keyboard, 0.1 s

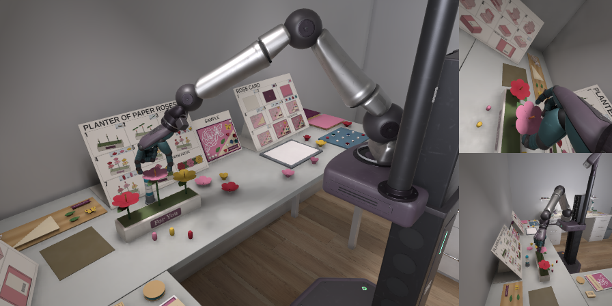R -229 463 845, -2 100 0, -98 -2 -19, 46, tips 15 5 124, 15 88 125, 7 43 74, -10 40 66, -22 39 59. Base. Camera 645, -1 44 90, 100 2 0

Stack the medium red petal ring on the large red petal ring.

> d10 r14 w7 e1 x3 thumb 0 2 0 index 0 -2 0 middle 0 -1 -1 ring 1 0 -1 little 0 0 -1
